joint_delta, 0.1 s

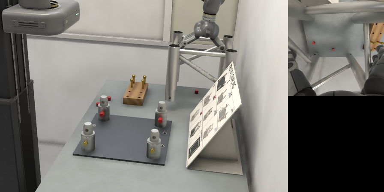R joints -45 75 -34 53 -119 -78 37, 659 374 216, -9 -1 -100, -100 0 9, 152, tips 0 -123 153, 30 119 159, 0 120 159, -30 120 159. Torso joints 978. Base. Camera 629 -1359 775, -12 91 -41, 99 15 4

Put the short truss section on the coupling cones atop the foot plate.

R492463494523499480505500t500497496i500507493m500506494r500506494 B500500500
